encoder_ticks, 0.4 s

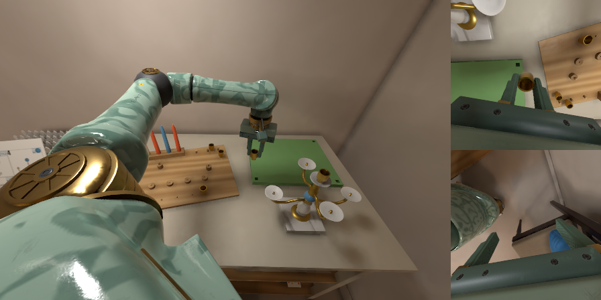R joints -2 8 25 114 139 139 72, 304 -399 772, 0 0 -100, 58 -82 0, 110. L joints 101 59 -100 99 123 -101 103, 482 335 992, -1 0 -100, -54 84 0, 28. Torso joints 344. Base. Head 50 41. Camera 118 65 1389, 48 58 -66, 77 -64 0
2021,2141,2327,3340,3628,3625,2867,110,3198,2725,907,3178,3446,902,3221,28,344,0,0,2048,2618,2515

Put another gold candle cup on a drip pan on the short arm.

2021,2141,2328,3339,3628,3625,2867,110,3250,2544,890,3034,3519,878,3437,17,344,0,0,2048,2618,2515
